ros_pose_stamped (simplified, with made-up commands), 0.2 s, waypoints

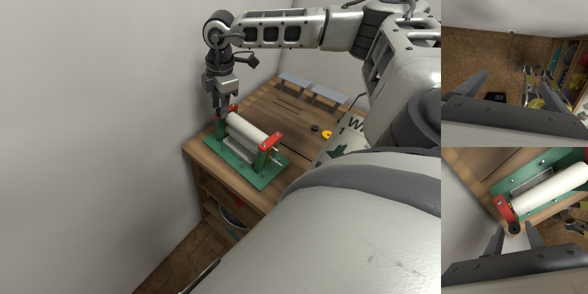R 439 -332 971, 0 0 -100, -97 23 0, 44. L 263 307 1149, 0 0 -100, 0 -100 0, 110. Base. Head -40 51. Camera 99 -49 1340, 48 -40 -78, -64 -77 0
right_pose: {position: {x: 0.4390, y: -0.3322, z: 0.9713}, orientation: {x: -0.621, y: 0.784, z: 0.000, w: 0.002}}
right_gripper: {position: 0.0436}
left_pose: {position: {x: 0.2630, y: 0.3074, z: 1.1486}, orientation: {x: 1.000, y: 0.000, z: 0.000, w: 0.000}}
left_gripper: {position: 0.1100}
base: {forward: 0.0000, left: 0.0000, turn_left: 0.000}
head: {pan: -0.698, tilt: 0.889}

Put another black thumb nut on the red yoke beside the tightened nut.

right_pose: {position: {x: 0.4346, y: -0.3468, z: 0.9933}, orientation: {x: -0.603, y: 0.797, z: 0.000, w: 0.002}}
left_pose: {position: {x: 0.2628, y: 0.3075, z: 1.1486}, orientation: {x: 1.000, y: 0.000, z: 0.000, w: 0.000}}
